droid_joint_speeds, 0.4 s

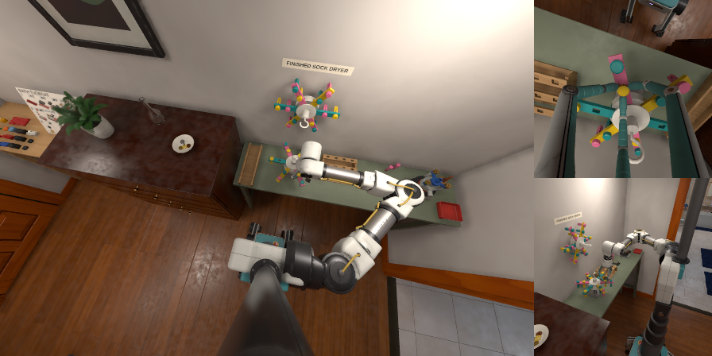R joints 88 43 -90 132 81 -90 10, 467 -91 930, 8 1 -100, 21 98 2, 21, tips 0 -16 198, 16 9 199, -15 9 199. Torso joints 353. Base. Camera 62 5 1852, 35 8 -93, 21 -98 0

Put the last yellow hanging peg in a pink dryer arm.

[0.02, 0.02, 0.02, 0.01, 0.03, -0.01, -0.02, 0.82, 0.000, -0.015, 0.002, 0.008, 0.005, 0.002, -0.013, 0.008, 0.002, 0.000, 0.000, 0.000, 0.000]
